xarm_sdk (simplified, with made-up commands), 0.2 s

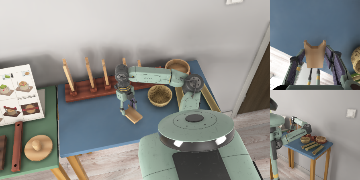R 575 177 76, -24 -3 -97, 52 -85 -10, 61. Base. Camera -281 249 1341, 61 -8 -79, -19 -98 -5
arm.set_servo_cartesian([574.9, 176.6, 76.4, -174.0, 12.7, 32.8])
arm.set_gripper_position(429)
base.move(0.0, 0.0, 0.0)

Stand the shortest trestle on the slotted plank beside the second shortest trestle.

arm.set_servo_cartesian([582.8, 134.3, 96.9, -170.3, 13.6, 35.6])
arm.set_gripper_position(362)
base.move(-0.1, 0.0, 0.0)
